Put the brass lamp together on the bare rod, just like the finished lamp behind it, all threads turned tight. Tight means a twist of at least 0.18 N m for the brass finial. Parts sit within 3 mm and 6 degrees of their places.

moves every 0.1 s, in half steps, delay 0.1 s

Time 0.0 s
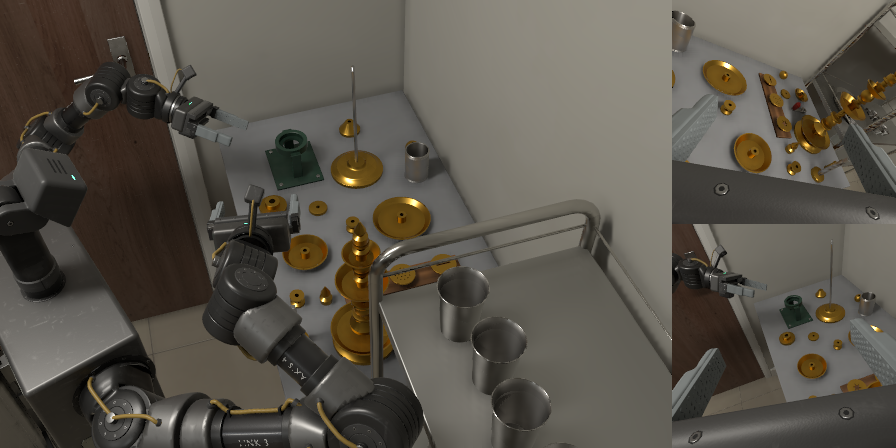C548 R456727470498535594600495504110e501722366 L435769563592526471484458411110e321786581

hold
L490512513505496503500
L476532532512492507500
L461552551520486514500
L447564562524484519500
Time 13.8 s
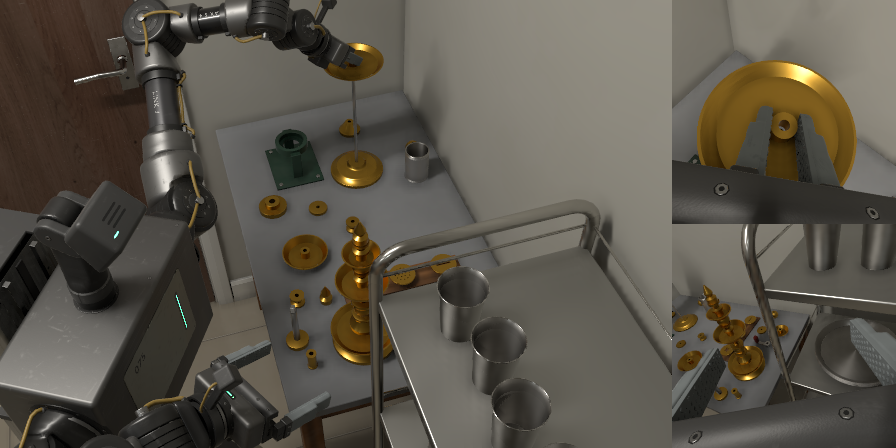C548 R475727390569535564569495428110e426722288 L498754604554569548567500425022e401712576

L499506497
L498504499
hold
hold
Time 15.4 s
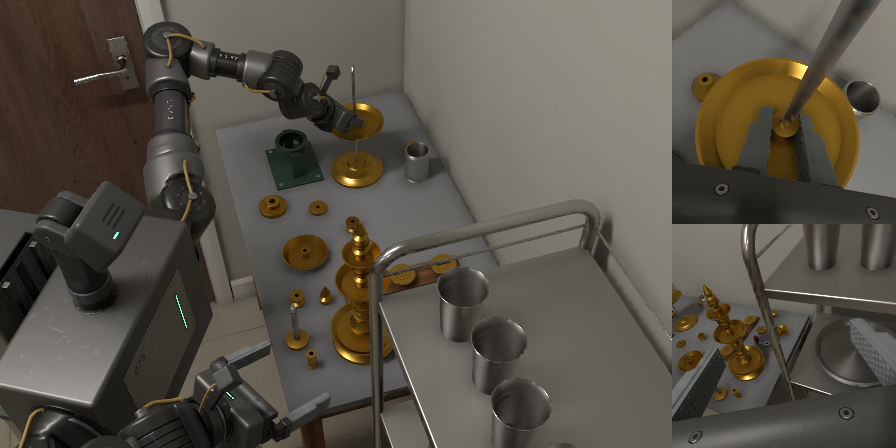C548 R475727391569535564569495428110e426722288 L498806604554569549567500425020e403733584

L498594496
L498580496e515534509
L498568499
L498550499
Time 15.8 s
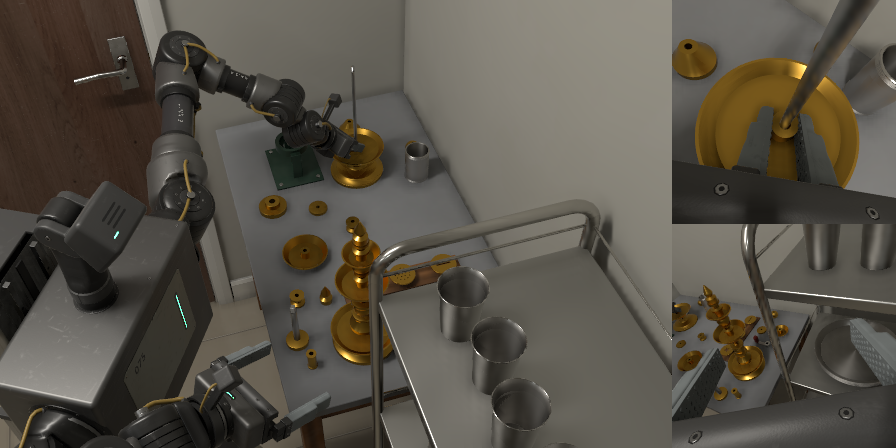C548 R475727390569535564569495428110e426722288 L498821604554569549567500426020e407740586

L498536499500500500520
L499516497500500500500
L499504497
hold
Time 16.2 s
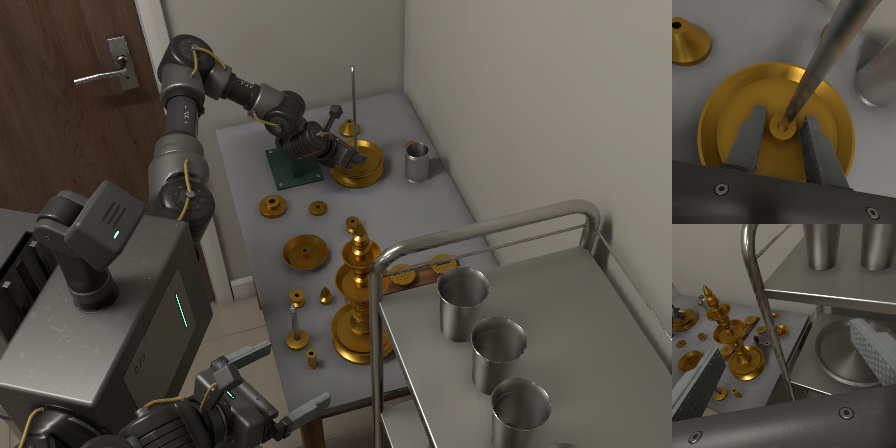C548 R475727390569535564569495428110e426722288 L498826604554569549567500425040e409741586

hold
hold
hold
L483478485
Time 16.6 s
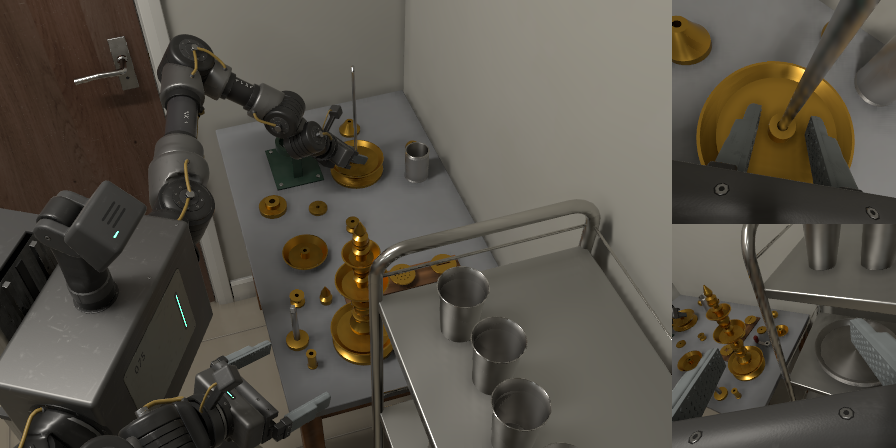C548 R475727390569535564569495428110e426722288 L498826604554569548567500425040e409741586

L467456473500502500500
L451438476500506500500
L446434493500514500500
L447436527500522500500e394476467
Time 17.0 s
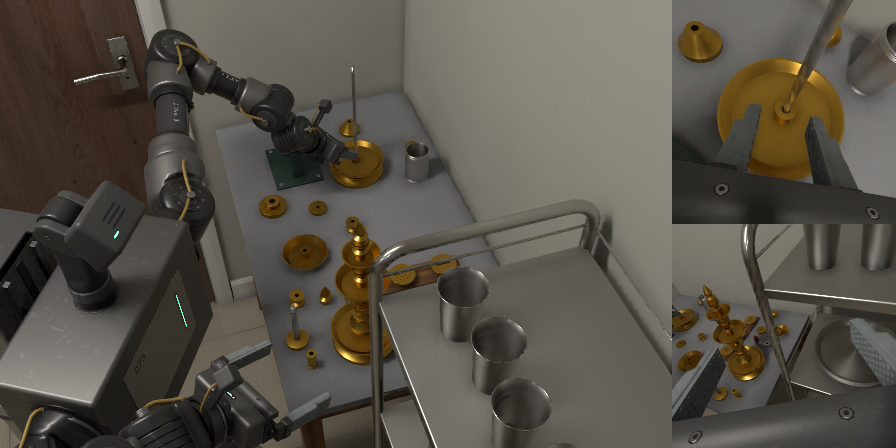C548 R475727390569535564569495428110e426722288 L490816600556569546563500423040e397734583

L453444556498530499536e396486464
L465460579498536499500e426498472
L481474591500538500500e461504487
L502494594500536500500
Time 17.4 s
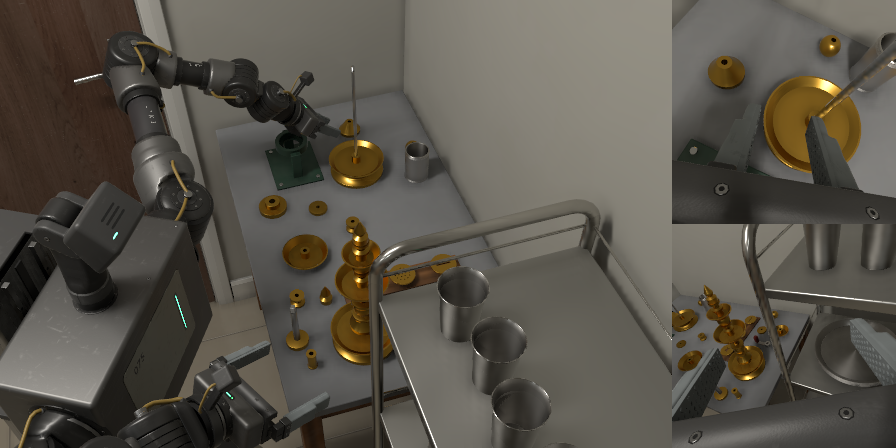C548 R475727390569535564569495428110e426722288 L483807614565569532544500410056e382733578

L521514594500532500500
L531532588500528500500
L532544584500526500500
L524554570500520500500
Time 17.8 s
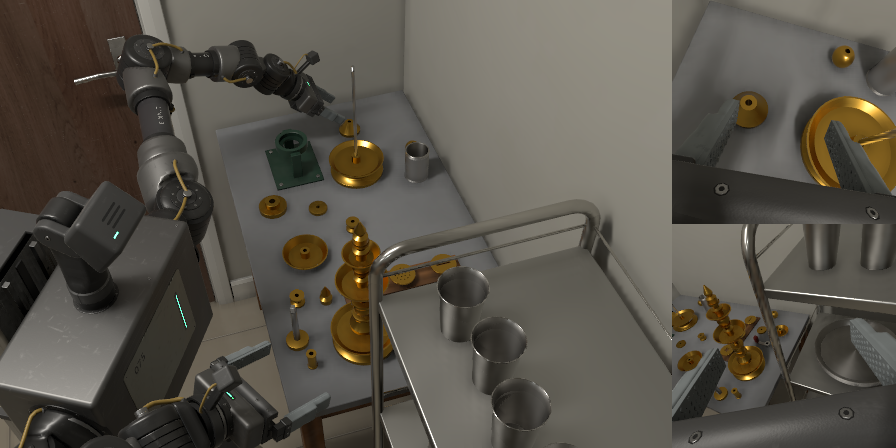C548 R475727390569535564569495428110e426722288 L488812632570569517524500403076e393739583

L517556554500514500500
L508554533500508500500
L504546516502504501500
L500528504
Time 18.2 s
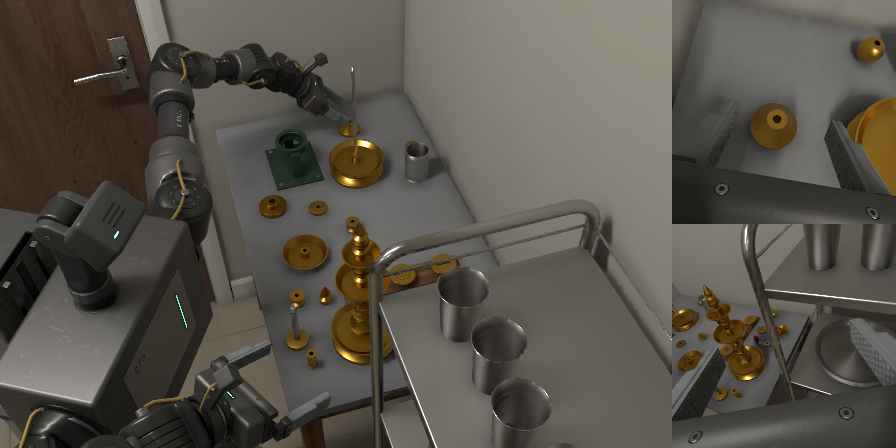C548 R475727390569535564569495428110e426722288 L490823640571569512517500401076e402747586

L499510502
hold
hold
hold
hold
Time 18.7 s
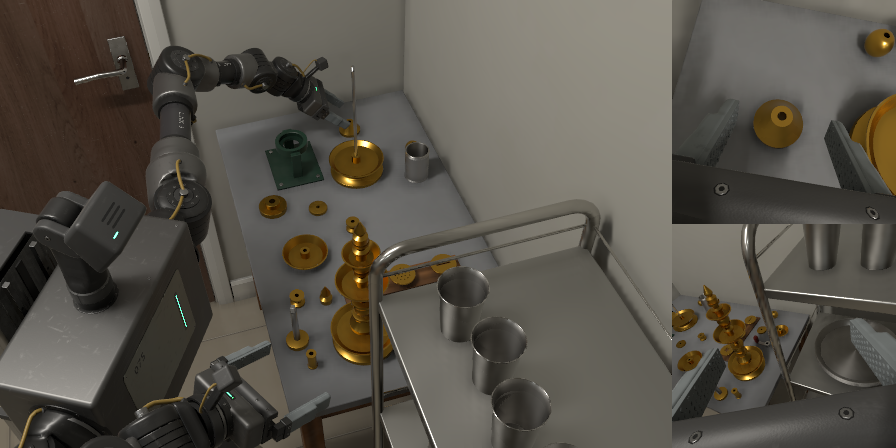C548 R475727390569535564569495428110e426722288 L490824640571569512517500401076e403748586

hold
L500500500
L500502500
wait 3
L507518500
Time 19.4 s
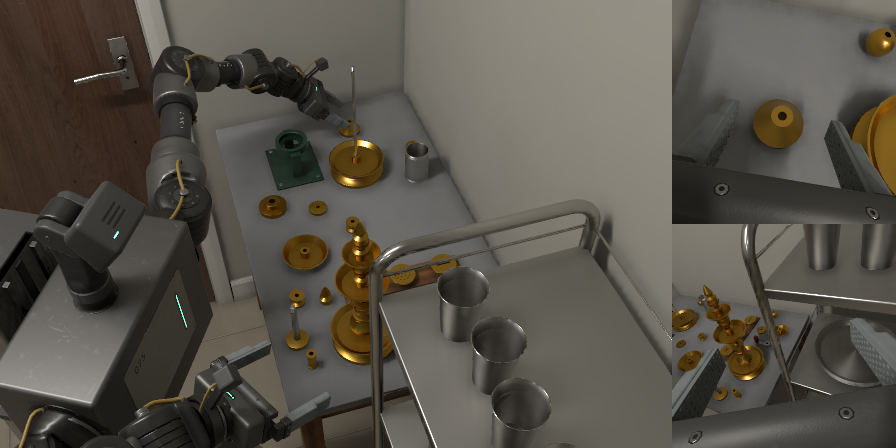C548 R475727390569535564569495428110e426722288 L490824640571569512517500401076e403748586

L515536502
L519546504
L516542505
L512532503
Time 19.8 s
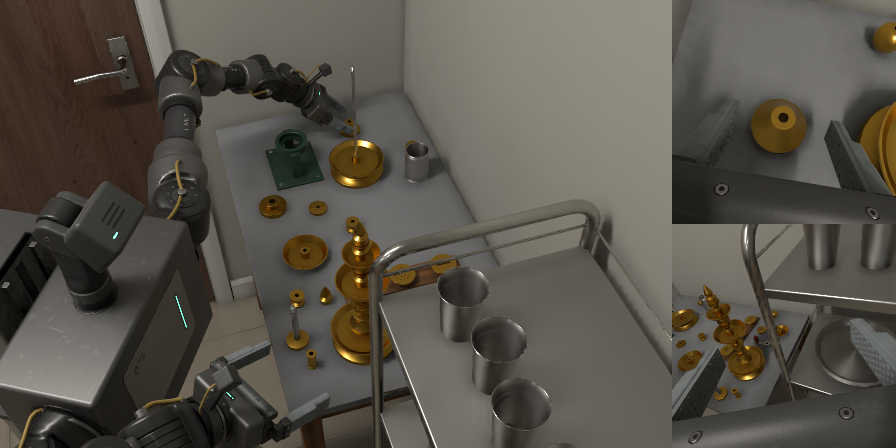C548 R475727390569535564569495428110e426722288 L493831641571569512517500401076e407753587

L509524501
L504514500
hold
L500500500
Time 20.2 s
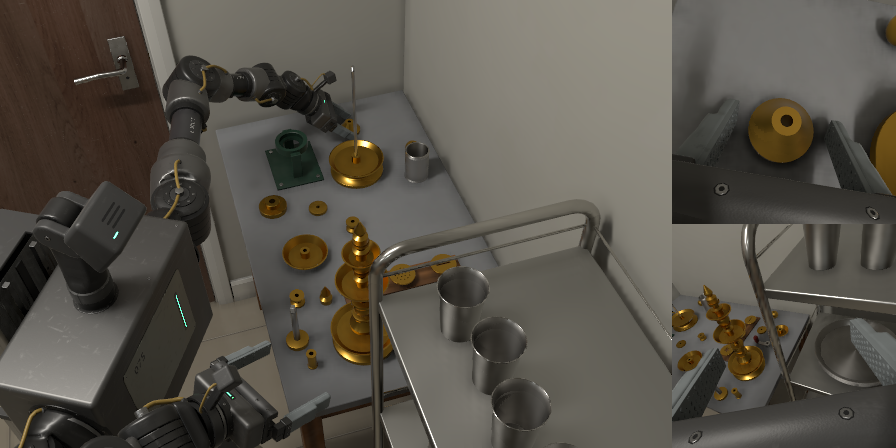C548 R475727390569535564569495428110e426722288 L495836641571569512517500401076e410755587

L500498500500500500460
L500498500500500500460
L500500500500500500460
L500500500500500500460
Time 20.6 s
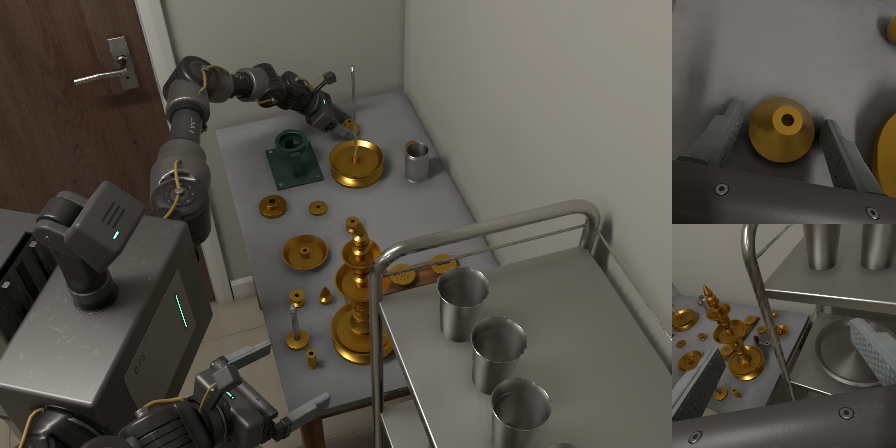C548 R475727390569535564569495428110e426722288 L495835641571569512517500401056e410755587

L500500500500500500490
L500500500500500500490
L500500500500500500490
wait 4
L500474500e487492499
L500446500
L499414497501498498500
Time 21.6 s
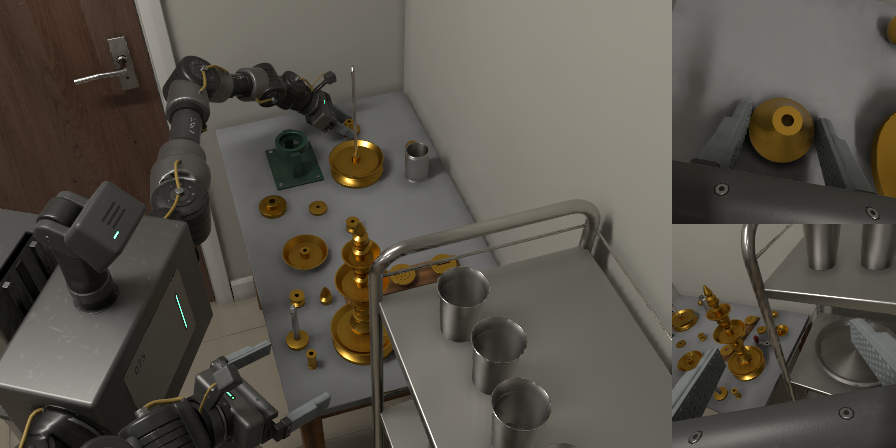C548 R475727390569535564569495428110e426722288 L495833641571569512517500401056e408754587

L499394495501494498500
L498384492501490498500
L501382491498488499500
L503384488498486499500
